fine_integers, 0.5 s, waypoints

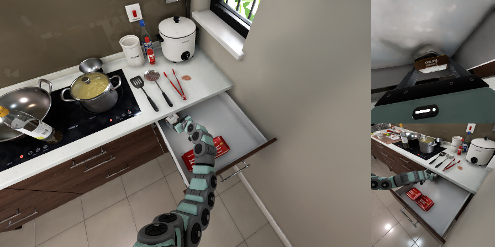R 591 381 768, 15 77 -61, -98 20 0, 87. Base. Camera 271 39 1577, 37 29 -88, 61 -79 0
59074,38098,76806,-14829,18099,7266,8660,0,0,0

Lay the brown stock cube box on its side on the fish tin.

59130,38018,76162,-14835,18087,7239,8400,0,0,0
